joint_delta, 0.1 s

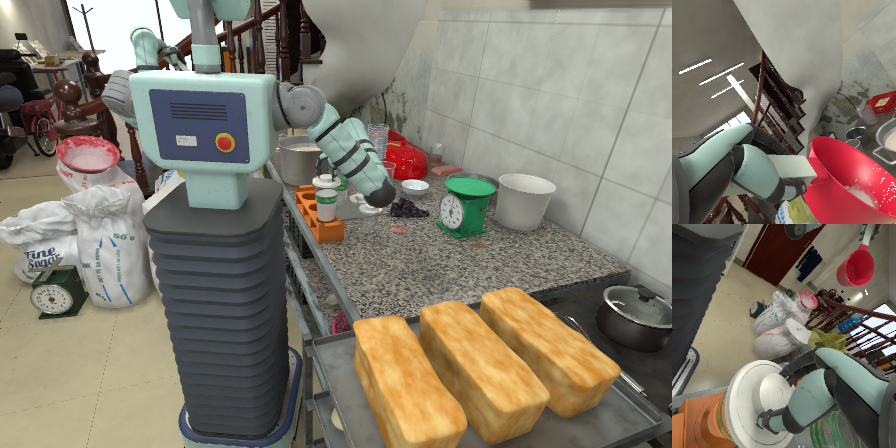R joints -7 43 5 130 101 -101 -2, 303 -272 234, 0 0 -100, 51 86 0, 43, tips 14 9 105, 18 65 106, 3 64 106. L joints 51 21 24 113 68 -126 52, 540 305 549, 47 -19 -86, -88 -6 -47, 27, tips 14 -18 105, 17 -57 106, 4 -58 105. Torso joints 372. Base. Camera -989 -380 731, 88 5 -47, 7 -100 3

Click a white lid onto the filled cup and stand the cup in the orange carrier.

R486468487477462515450485t502535491i499479495m500486496 L500500501501501500500485t502481495i500513496m500506498 B500500500
